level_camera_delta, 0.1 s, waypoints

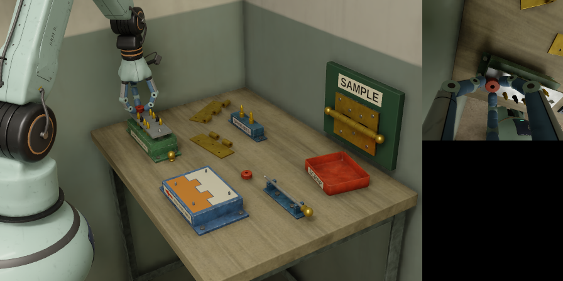R -248 641 1372, -1 100 -1, 33 -1 -94, 28, tips 0 -23 145, 18 10 145, -20 11 145. Base. Camera 728, -3 49 87, 100 6 0

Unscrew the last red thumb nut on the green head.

R500501500501499501501t500499501i502501501m499500501 B500500500
